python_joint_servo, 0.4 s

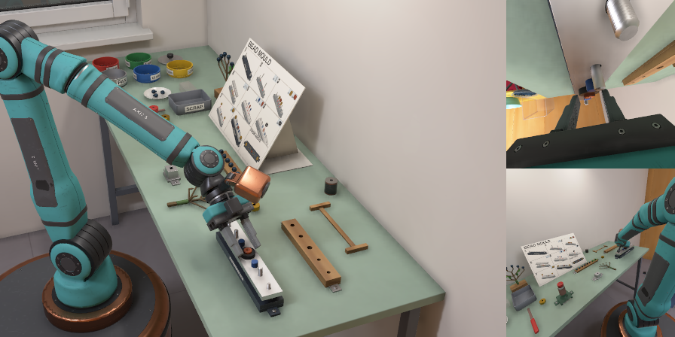R joints 31 -16 136 -68 31 89, 451 -361 68, 30 -74 -60, 93 38 0, 41. Camera 130 -1571 1050, 23 82 -52, 97 -26 1
arm.servo_j([0.547, -0.276, 2.382, -1.187, 0.536, 1.549])
arm.gripper.move(0.041)

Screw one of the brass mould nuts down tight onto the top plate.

arm.servo_j([0.420, -0.399, 2.382, -0.820, 0.579, 1.141])
